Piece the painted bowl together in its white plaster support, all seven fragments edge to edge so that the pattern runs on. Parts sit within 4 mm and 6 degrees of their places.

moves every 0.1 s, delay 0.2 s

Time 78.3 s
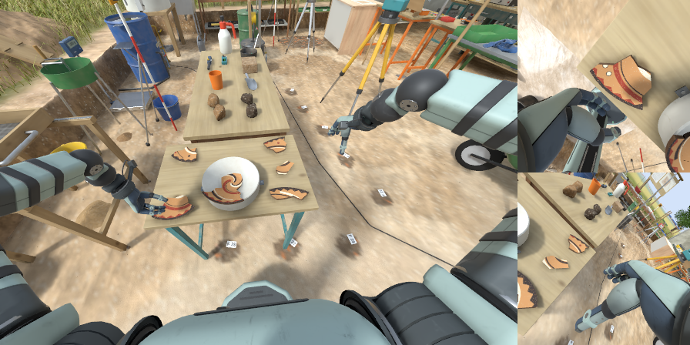C554 R563601355493599492493508599081t513490603i518589604m503590605r489590602e600536272 L406645318579559515551422536032t513483604i520439605m505438605r492466555e381556259 E494552

L477526495502486521500
L489517497501492512500
hold
L498501498500500501500
hold
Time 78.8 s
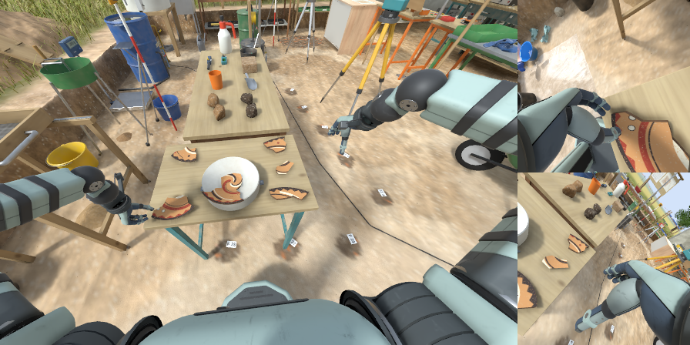C554 R563601355493599491493508599081t513490603i518589604m503590605r489590602e600536272 L391657316547582534566442548032t513483604i520439605m505438605r492466555e380559259 E494552

hold
L499502498
L500505498
L500506497
L500506496
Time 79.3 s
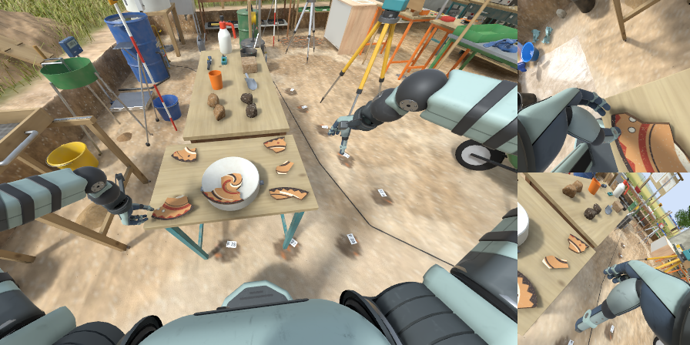C554 R563601355493599492493508599081t513490603i518589604m503590605r489590602e600536272 L391657316547582534567443548032t513483604i520439605m505438605r492466555e380559259 E494552

L500506496
L500506497
L500505497
L500505497
L499506497
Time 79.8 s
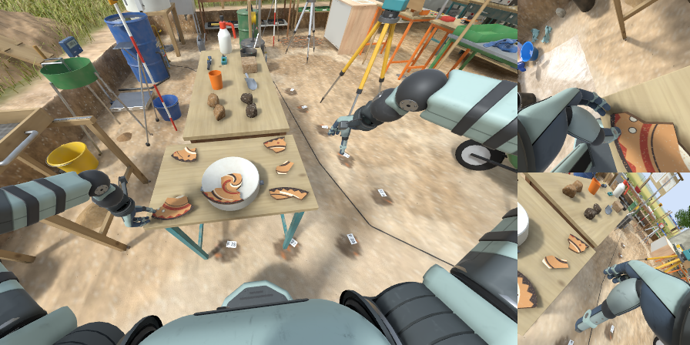C554 R563601355493599492493508599081t513490603i518589604m503590605r489590602e600536272 L392660315547582533567443548032t513483604i520439605m505438605r492466555e380561260 E494552

L499507498
L498506498
L498506498
L498506498
L498506498
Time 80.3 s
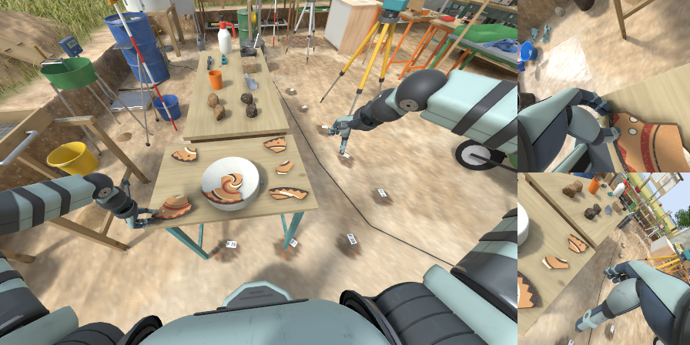C554 R563601355493599492493508599081t513490603i518589604m503590605r489590602e600536272 L393663315547582533567443548032t513483604i520439605m505438605r492466555e381562261 E494552

R499500498 L500500498i500499501
L500500499m501498501
R498501498
hold
hold
